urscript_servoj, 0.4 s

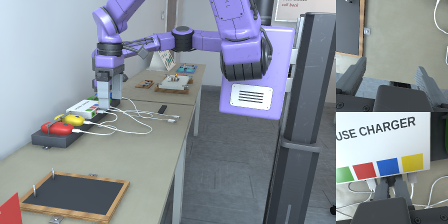R joints 93 6 70 52 -48 -91 62, 614 -40 56, 0 0 -100, 16 -99 0, 15. L joints 169 30 8 123 -21 -65 53, 412 274 194, 0 0 -100, 15 -99 0, 92. Torso joints 662. Base. Camera 22 977 413, 29 -91 -30, -95 -31 4
servoj([1.6285, 0.0996, 1.2158, 0.9116, -0.8352, -1.5865, 1.0827]) # right
rq_move(215) # right
servoj([2.9493, 0.5240, 0.1368, 2.1448, -0.3597, -1.1396, 0.9292]) # left
rq_move(5) # left
set_torso([0.662])
set_base([0.000, 0.000, 0.0000])

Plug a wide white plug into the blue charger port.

servoj([1.6422, 0.1209, 1.2056, 0.9577, -0.8599, -1.5492, 1.0947]) # right
rq_move(254) # right
servoj([2.9441, 0.5243, 0.1376, 2.1405, -0.3596, -1.1399, 0.9276]) # left
